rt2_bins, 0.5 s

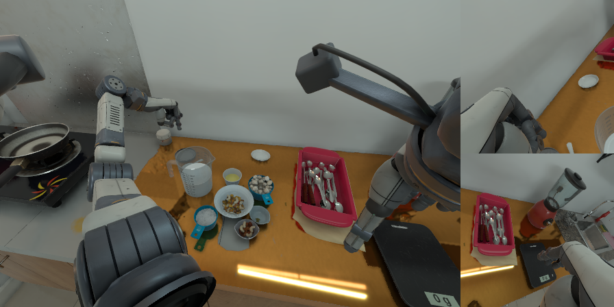R 318 63 329, 0 0 -100, 100 0 0, 96, tips 15 -12 123, 21 106 124, 4 106 125, -13 107 122, -28 104 102. L 279 631 186, 26 -18 -95, -95 -22 -21, 0, tips 22 -44 81, 17 -47 124, 6 -44 74, -10 -40 67, -22 -38 60. Camera 91 68 539, 46 61 -64, 80 -60 0

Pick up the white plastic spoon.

0 128 128 128 128 128 128 0 128 128 128 128 128 128 128 128 128 128 128 128 128 128 128 128 121 78 128 128 130 255 128 128 128 128 128 128 128 128 128 128 128 128 128 128 128
